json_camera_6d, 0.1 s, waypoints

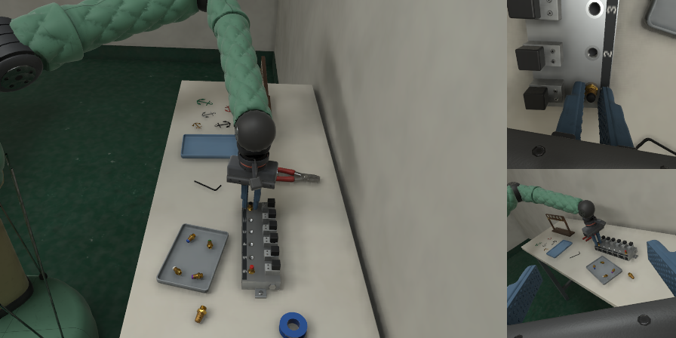R -372 87 402, 63 -29 72, 73 51 -44, 110. L -7 82 1044, -5 78 62, -98 -14 10, 16. Camera 1563, 5 -78 -62
{"right": {"position": [-0.372, 0.087, 0.402], "rotation": [0.239, -0.809, -0.537, 0.735, 0.512, -0.445], "gripper": 0.110}, "left": {"position": [-0.007, 0.082, 1.044], "rotation": [-0.167, 0.607, -0.777, -0.985, -0.144, 0.099], "gripper": 0.016}}

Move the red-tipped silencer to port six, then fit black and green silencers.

{"right": {"position": [-0.371, 0.087, 0.402], "rotation": [0.237, -0.809, -0.537, 0.735, 0.511, -0.445], "gripper": 0.110}, "left": {"position": [-0.007, 0.082, 1.044], "rotation": [-0.184, 0.605, -0.775, -0.982, -0.152, 0.115], "gripper": 0.000}}
